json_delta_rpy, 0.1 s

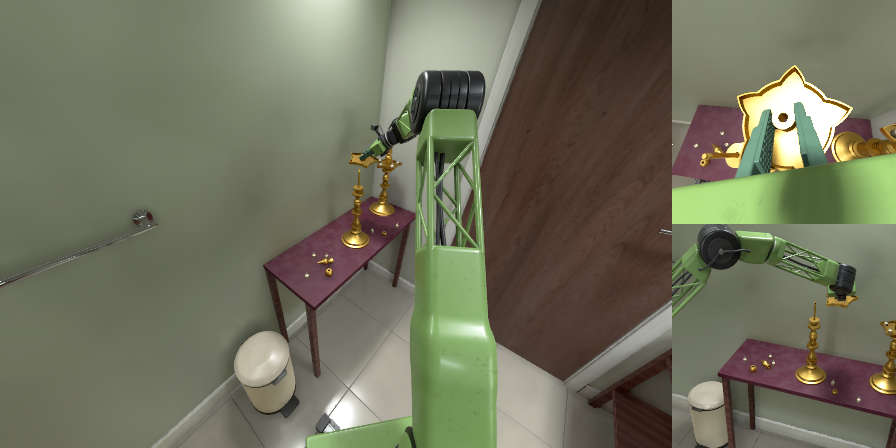R 1090 -100 1112, 50 59 -63, 82 -56 13, 25. Base. Head -9 35. Camera 27 182 1504, 81 -12 -58, -15 -99 0

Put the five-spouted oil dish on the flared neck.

{"arm": {"position": {"x": -19.0, "y": 7.5, "z": 8.0}, "rotation": {"roll": -0.1, "pitch": 1.3, "yaw": 1.2}, "grip": 0.00}}
